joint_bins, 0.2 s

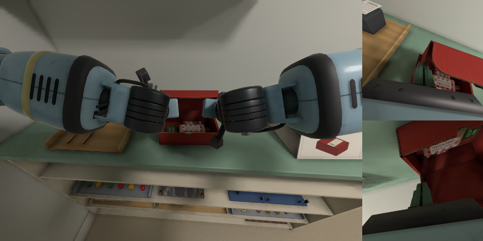R joints 152 28 -113 121 -127 75 107, 575 -99 130, 81 -1 -59, 5 100 4, 3. L joints 147 26 -107 120 52 -85 108, 567 87 132, 81 7 -58, 12 -99 5, 3. Torso joints 331. Base. Camera 221 4 380, 76 4 -65, 5 -100 0

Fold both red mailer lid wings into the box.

115 126 116 149 75 148 164 7 118 123 112 147 81 109 160 7 128 128 128 128
